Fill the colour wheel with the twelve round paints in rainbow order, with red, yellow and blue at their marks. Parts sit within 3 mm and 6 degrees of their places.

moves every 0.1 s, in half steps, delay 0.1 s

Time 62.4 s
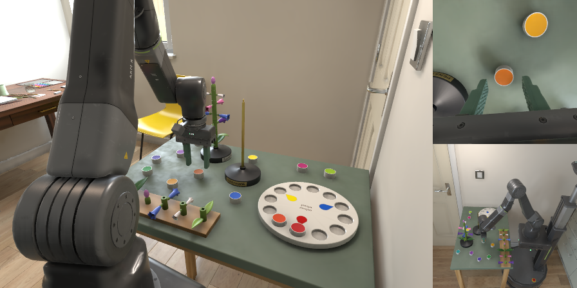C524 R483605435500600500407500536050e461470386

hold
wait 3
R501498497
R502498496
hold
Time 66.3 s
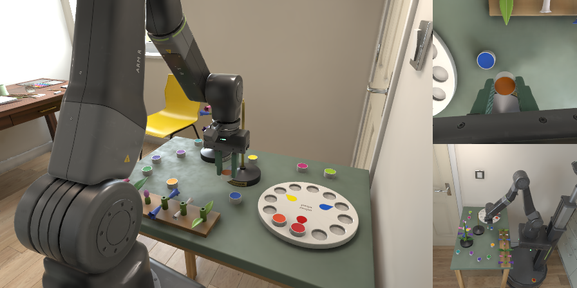C524 R509598406499600500407499536031e475463368

R575502425
R570506430
R564512438
R548518454
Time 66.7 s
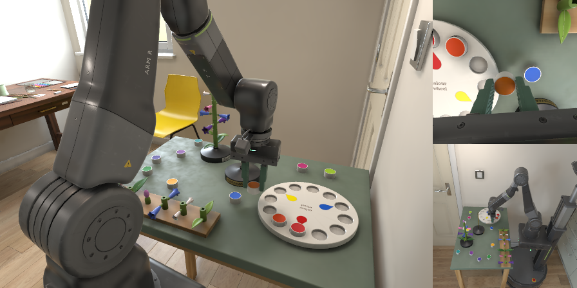C524 R525599391499600500407499536031e484463363

R529520470
R512512484
hold
hold
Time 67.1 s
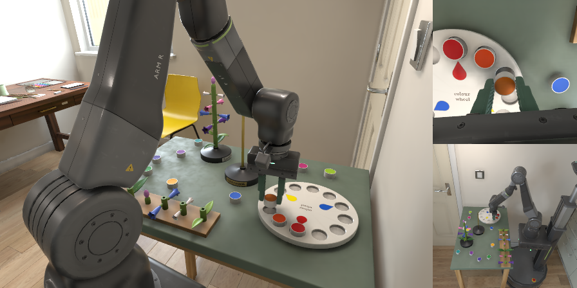C524 R530603386499600500407500536031e488465363

hold
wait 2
R498500501
R497500502
hold
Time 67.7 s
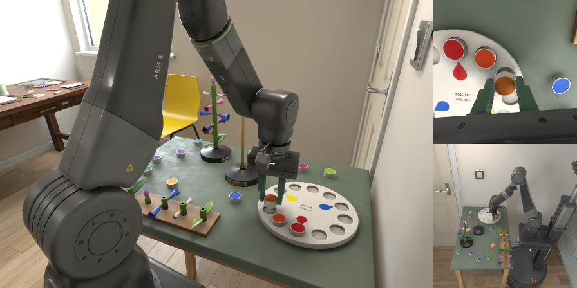C524 R530603386500600500407500536031e488465364

hold
hold
R499510498
R499522498
R499524498
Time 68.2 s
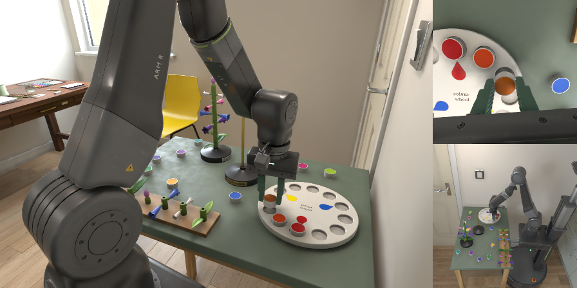C524 R530604386500600500407500536031e489466365

R499518498
R499514498
R500510500502500499513
hold
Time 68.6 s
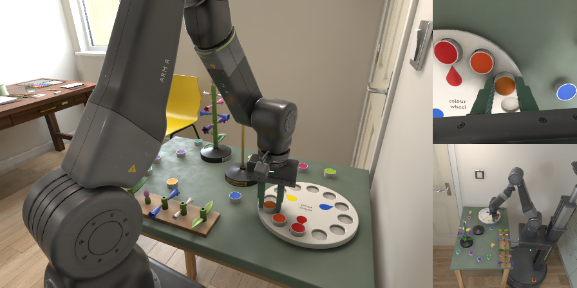C524 R530608386500600500407500536031e491468368

hold
R497500499
hold
hold
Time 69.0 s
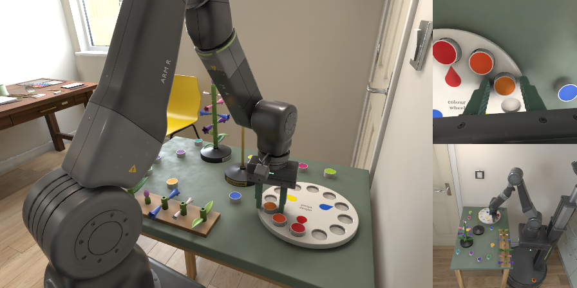C524 R530609386500600500407500536044e492468368

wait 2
R497480499
R490462503500502500506
R466454517500506500500
R441460534500508500500
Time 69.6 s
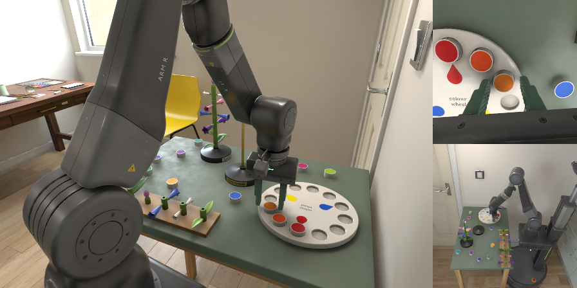C524 R529604387500600500407500537045e486464364

R424472548500510500500
R418484554500514500500
R415492558500514500500
R416498559501514502500
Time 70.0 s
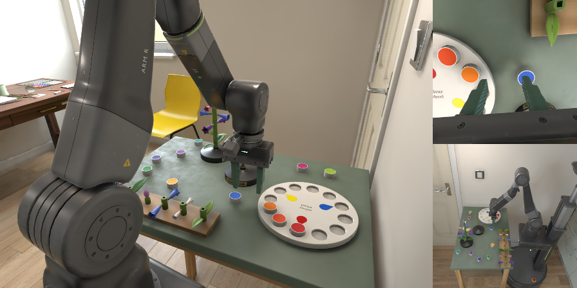C524 R513599397501600500411501545050e474462365

R416500559501514502500
R415500558501514502500
R412500555501514502500
R411500553501514502500
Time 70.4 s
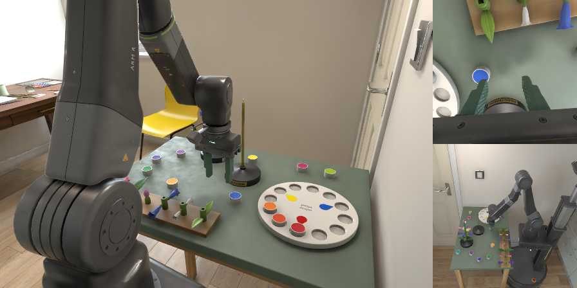C524 R495599409500600500416500554050e465462370

R409502547500514500500
R408504541500512500500
R412512532501512502500
R422518521501510502500
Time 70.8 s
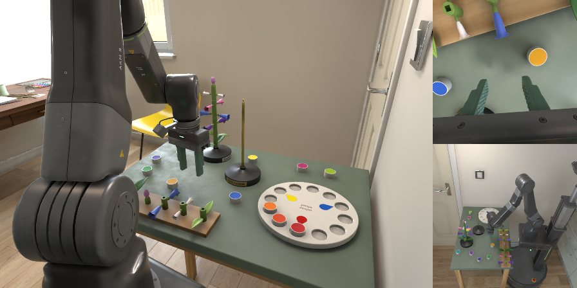C524 R475599419501600499421501562050e455463374

R444524511501508502500
R465524504
R484516500501502502500
hold
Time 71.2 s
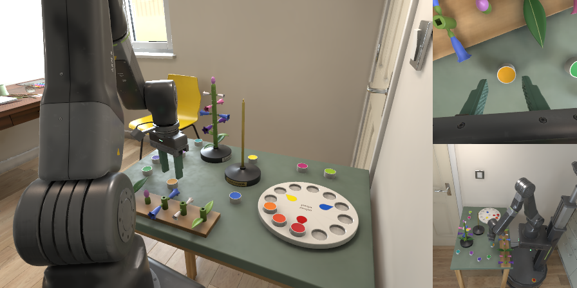C524 R464604421500600500424500565050e450465378

hold
hold
hold
R502498499
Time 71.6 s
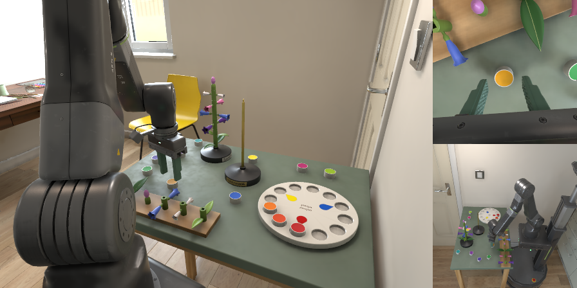C524 R464605421500600500425500566050e450465378

R503498498
hold
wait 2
R501514497
R501530497
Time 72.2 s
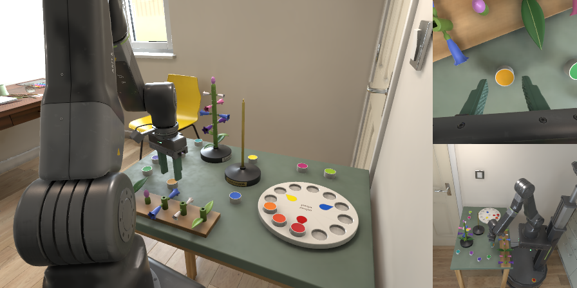C524 R465605421500600500425500566050e451466379

R499534498
R499524498
R499512498
hold
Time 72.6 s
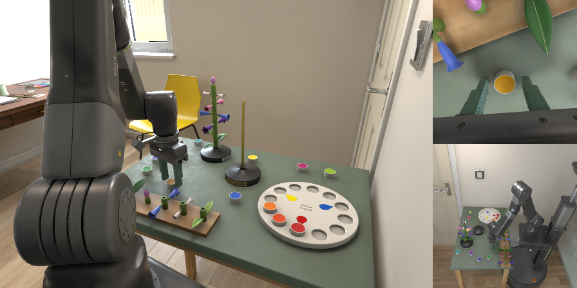C524 R464611421500600500425500566050e450469384

hold
R502498499500500500478
hold
hold
hold
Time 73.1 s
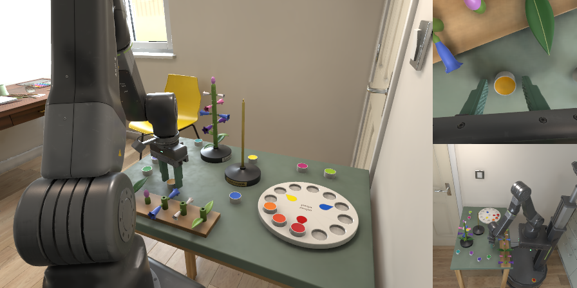C524 R465611421500600500425500566047e450469384

hold
hold
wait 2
R502478496
R510456494
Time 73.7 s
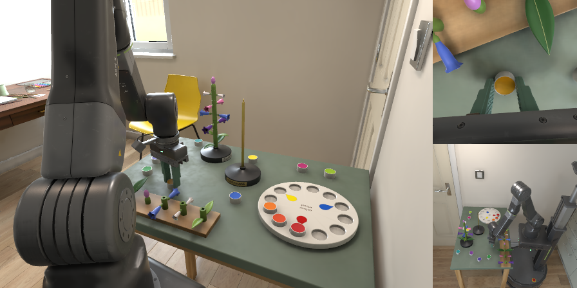C524 R465610421500600500425500566031e451468382

R539446484
R570448474
R593462465
R600478461
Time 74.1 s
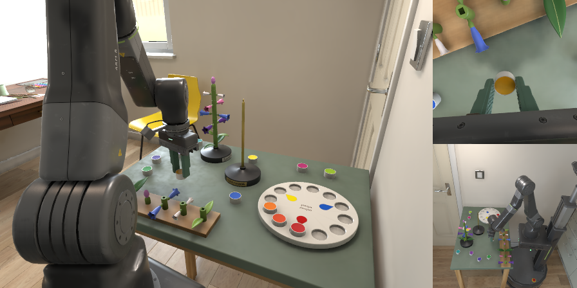C524 R480599416499600500425500566031e458462372

R604490461
R606496460
R609500461
R608500459
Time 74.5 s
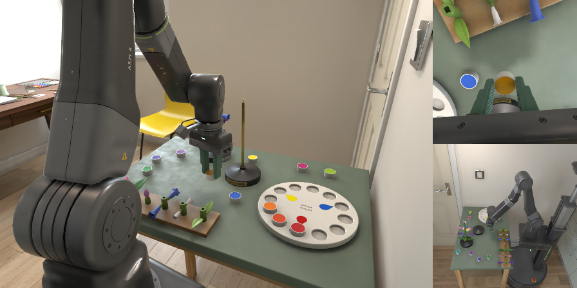C524 R503598408499600500425499566031e469462369

R608500459
R606502460
R601508463
R591512466
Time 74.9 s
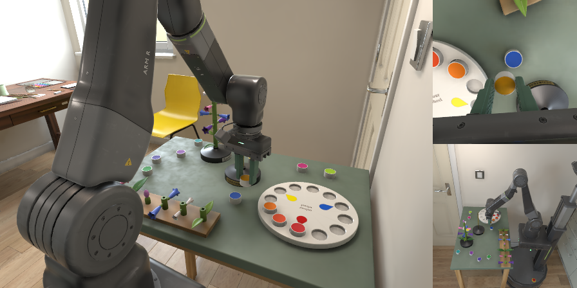C524 R522599401499600500425499566031e481464368

R568518475
R543522482
R520514491
R505504497
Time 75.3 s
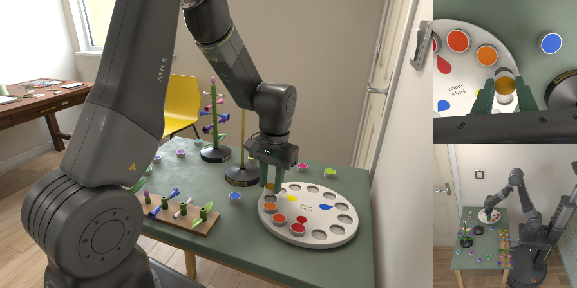C524 R533603398499600500424500566031e489468369

hold
hold
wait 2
R497498499
R496498500
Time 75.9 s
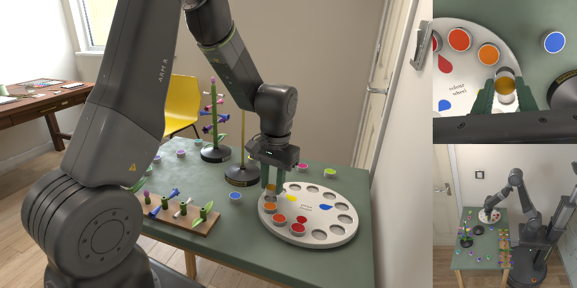C524 R533603398500600500425500566031e489468369

hold
hold
R499500498
R499502498
R499510498
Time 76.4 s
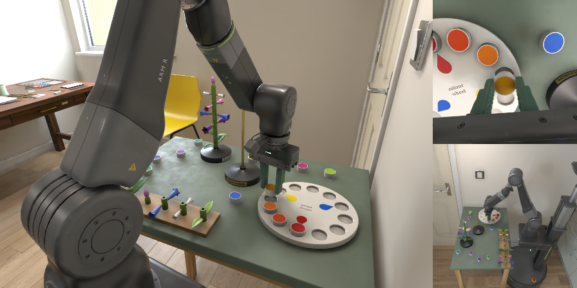C524 R533603398500600500425500566031e489468369

R499520498
R499522498
R499520498
R499514498
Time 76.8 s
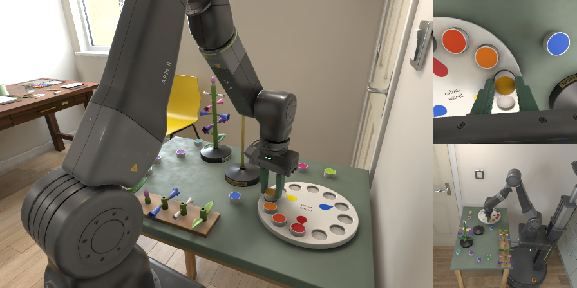C524 R533607398500600500425500566031e491470372

R499510498500500500513
hold
hold
hold
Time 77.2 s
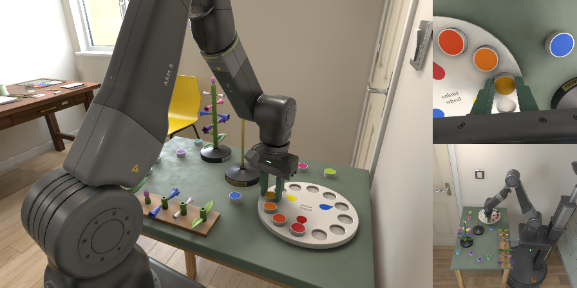C524 R533609398499600500424500566031e492471373

hold
hold
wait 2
R501478502500502500500
R510458506500504500506
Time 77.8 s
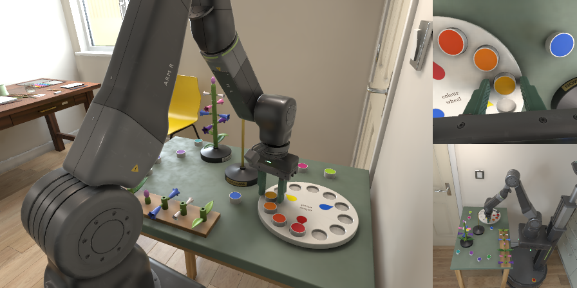C524 R533607398499600499425500566044e491470372

R533452522496510505500
R558460545492516509500
R565474569488522511500
R556488586489524513500
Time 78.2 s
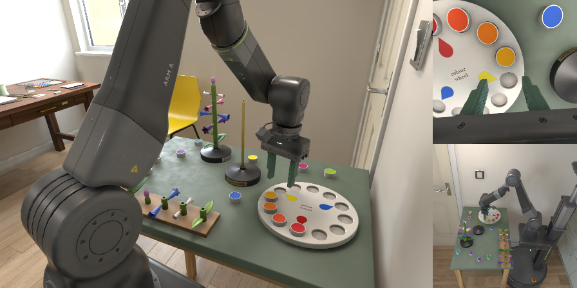C524 R543599407494600495433500574050e495473374

R538496598489524513500
R518498605490524515500
R496498606490524515500
R480498606492520514500
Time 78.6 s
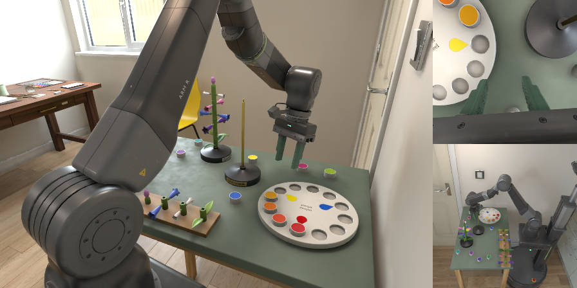C524 R548599429481598488447500585050e501486388

R459500602495512507500
R443502595
R433510580
R433518564503500501500
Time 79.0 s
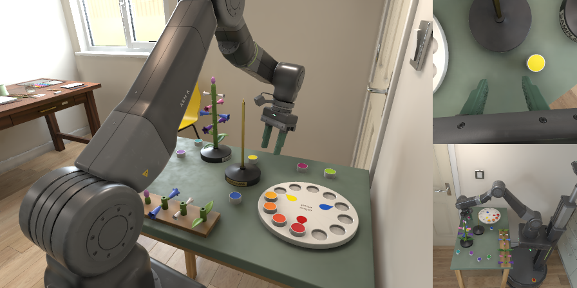C524 R537600449478597486451501587050e497493399

R445526541
R464526521
R483516507
hold
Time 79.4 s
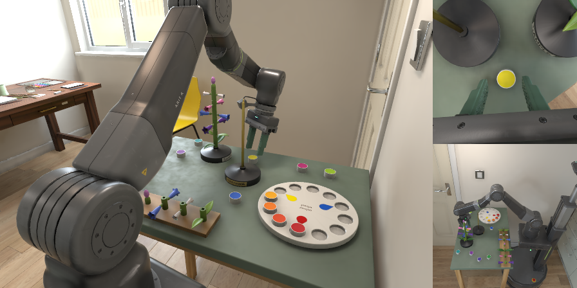C524 R528605455477597487452500587050e493495403

hold
hold
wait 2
R501498497
hold
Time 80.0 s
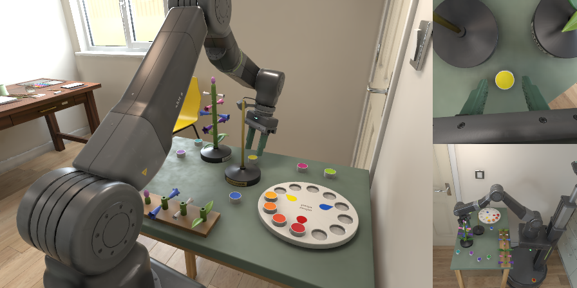C524 R529605455477597488452500587050e493495403

hold
hold
R496512498
R496526498
R496530498
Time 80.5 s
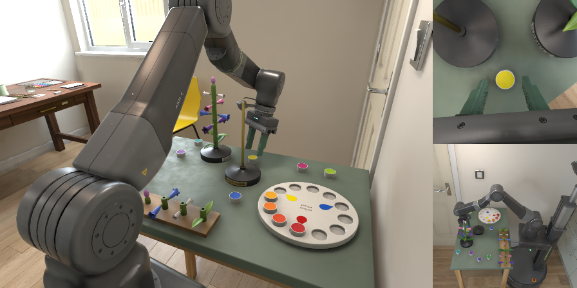C524 R528606455477597487452500587050e493497403

R499522498
R499510498
hold
hold
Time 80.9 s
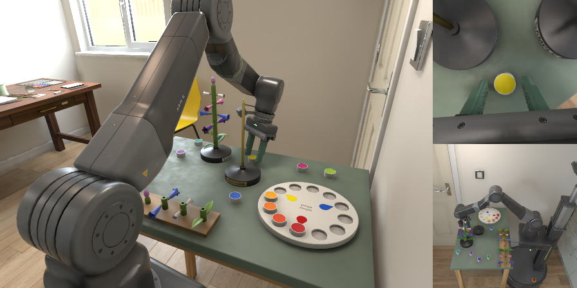C524 R528610455477597487452500587050e494498404

R499500498500500500478
hold
R499498498
hold
hold
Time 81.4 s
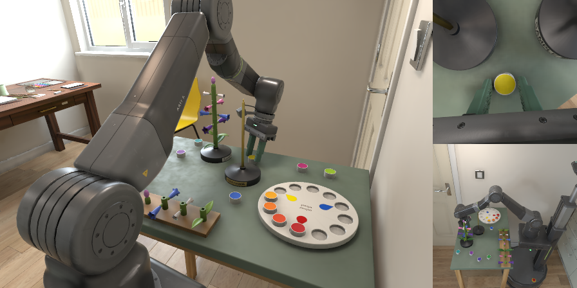C524 R528610455477597487452500587031e494498404

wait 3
R501478497
R509458495
R534446483
R559448466
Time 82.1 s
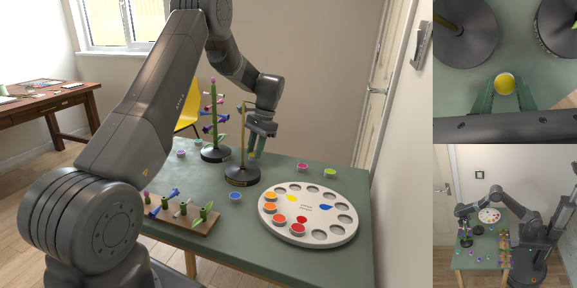C524 R530605454477597487451500587031e495495402

R568460442
R561474421
R542488404
R521496396
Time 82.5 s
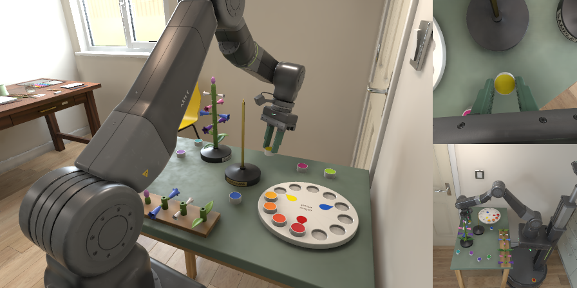C524 R543598441477597488452500587031e501490393

R502500391
R491500392
R482504400
R479510411
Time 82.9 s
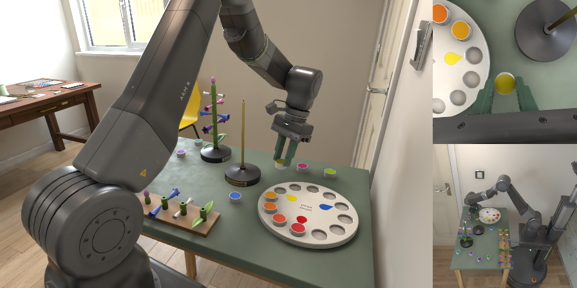C524 R543598416477597488452499588031e501480381

R481516435
R488518459
R494514481
R496504493
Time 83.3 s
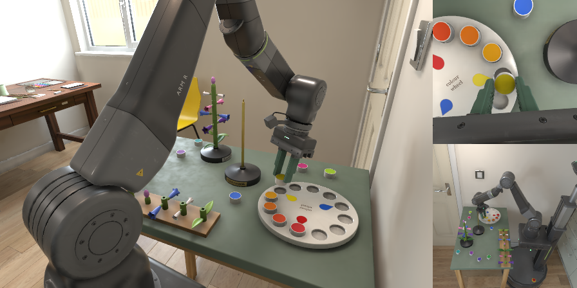C524 R541602406477597488452500587031e501478378

hold
R497498499
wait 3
R498500501
hold
R497498499
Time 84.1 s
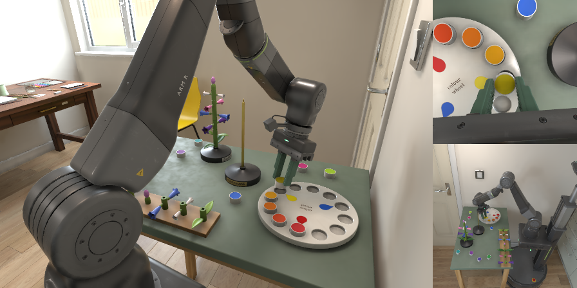C524 R541602406477597487451500587031e501478378

hold
hold
R499510498
R499522498
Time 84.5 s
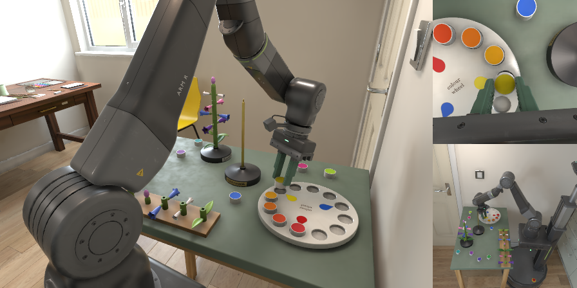C524 R541602406477597487451500587031e501478378

R498524501
R498518501
R499512498
R499510498500500500513
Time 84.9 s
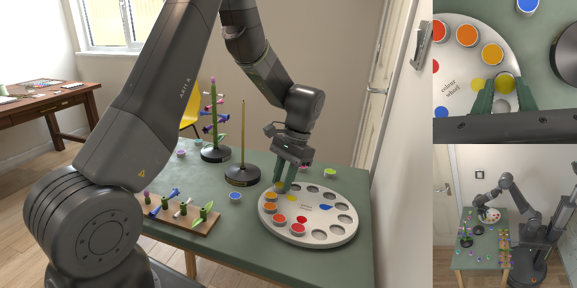C524 R541607406477596487451500587031e503481380

hold
hold
R497500499
hold
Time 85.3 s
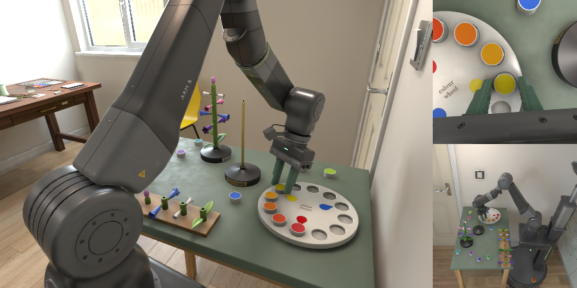C524 R541608406477596487451500587044e503481381

hold
hold
R503478501501500497500
R512460505501500497506
R538454518503500494500
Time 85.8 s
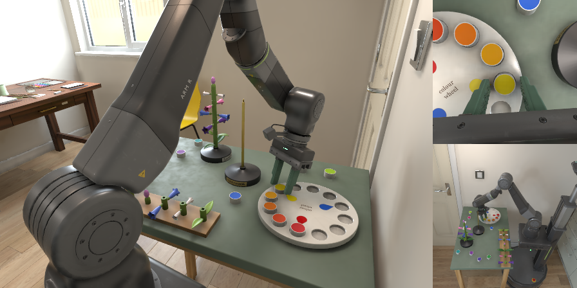C524 R541605406478597488451500587044e502479379

R568462535506500490500
R588476544508500486500
R597490548507500484500
R599498549509500483500
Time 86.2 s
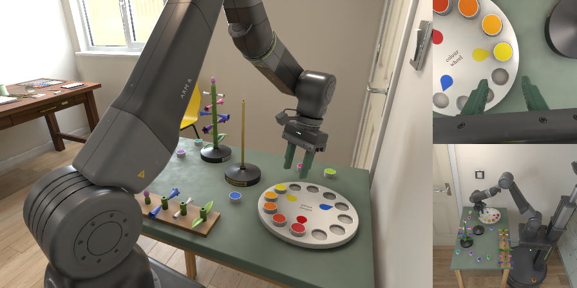C524 R556599414485599492451500587050e506483380

R599502549509500483500
R592508544510500485500
R581518541508500486500
R558524529506500490500
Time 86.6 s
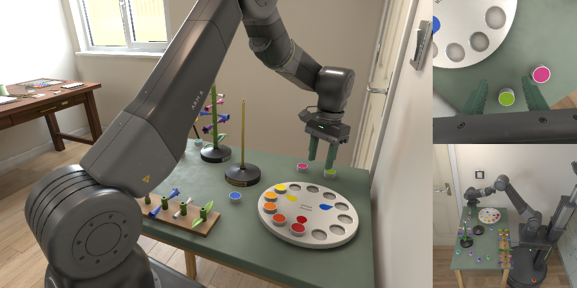C524 R577600425496600498452500587050e514493385

R533524518503500494500
R514514508
R504504502501500497500
hold
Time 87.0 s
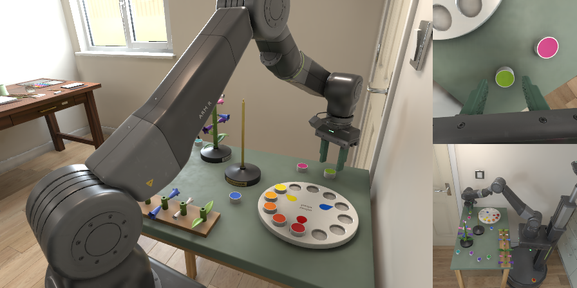C524 R584605429499600500452500587050e517497386

hold
R497514499
R497530499
R497532499
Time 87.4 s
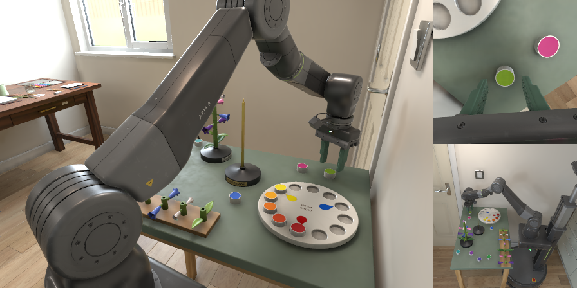C524 R584607428500600500452500587050e517499387

R497524499
R497512499
hold
hold
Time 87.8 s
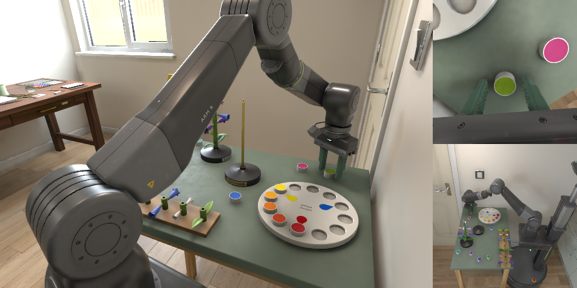C524 R584611428500600500452500587050e518500388

R499498498500500500478
hold
hold
hold
hold
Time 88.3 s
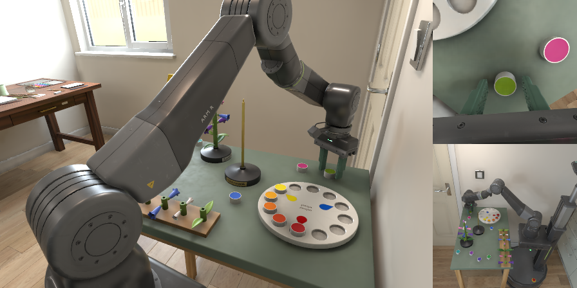C524 R584611428500600500452500587034e518500388

hold
hold
hold
R497480499
R492462498
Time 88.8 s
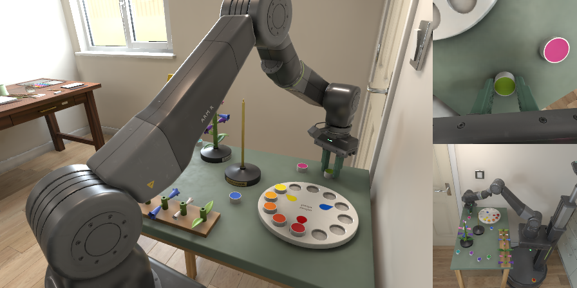C524 R584610428500600500452500587031e518500388

R477448488
R457446476
R438454464
R424470456
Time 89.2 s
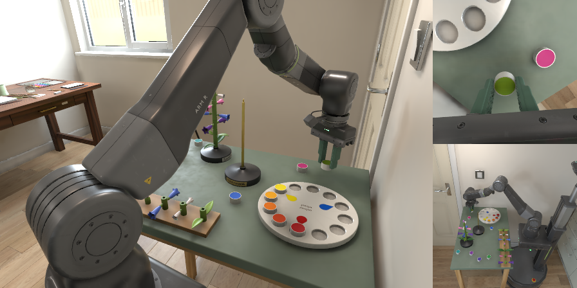C524 R576600424500600500451500587031e511489383

R418488453
R418498453
R424506456
R434512462
